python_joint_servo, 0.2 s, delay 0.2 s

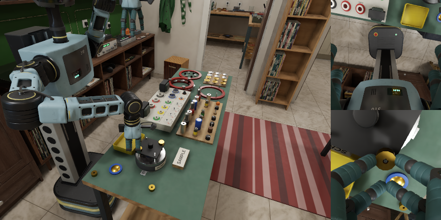R joints 97 57 -106 101 -88 80 -62, 483 -272 102, 0 0 -100, 26 -97 0, 18, tips 19 -17 131, 19 17 131, -19 7 127, -19 -6 128. L joints 154 -6 -128 47 -18 111 -46, 412 0 510, 0 0 -100, 0 -100 0, 112, tips 19 66 131, 19 -66 131, -19 -66 131, -19 66 131. Torso joints 675. Base. Camera 702 -811 680, -14 82 -56, 98 19 3
right.servo_j([1.699, 1.003, -1.850, 1.760, -1.537, 1.388, -1.087])
right.gripper.move(0.018)
right.move_thumb(0.019, -0.017, 0.131)
right.move_index(0.019, 0.017, 0.131)
right.move_middle(-0.019, 0.007, 0.127)
right.move_ring(-0.019, -0.006, 0.128)
left.servo_j([2.686, -0.107, -2.229, 0.821, -0.318, 1.934, -0.806])
left.gripper.move(0.112)
left.move_thumb(0.019, 0.066, 0.131)
left.move_index(0.019, -0.066, 0.131)
left.move_middle(-0.019, -0.066, 0.131)
left.move_ring(-0.019, 0.066, 0.131)
torso.move(0.675)
base.move(0.000, 0.000, 0.000)

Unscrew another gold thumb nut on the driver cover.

right.servo_j([1.697, 0.997, -1.842, 1.686, -1.522, 1.391, -2.286])
right.gripper.move(0.003)
right.move_thumb(0.019, -0.011, 0.129)
right.move_index(0.019, 0.008, 0.127)
right.move_middle(-0.019, 0.005, 0.126)
right.move_ring(-0.019, -0.004, 0.126)
left.servo_j([2.683, -0.114, -2.229, 0.801, -0.318, 1.947, -0.808])
torso.move(0.673)
